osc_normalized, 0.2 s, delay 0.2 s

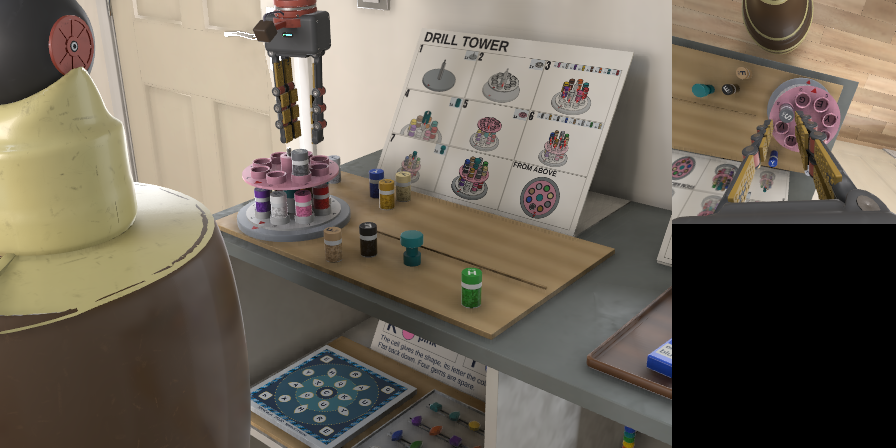R 534 181 178, 0 0 -100, -27 96 0, 36. Base. Camera -297 -745 550, 64 66 -40, 71 -71 -5

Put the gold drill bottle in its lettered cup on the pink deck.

[0.281, -0.084, -0.096, 0.000, 0.004, -0.247, 0.46, 0.000, 0.000, 0.000]
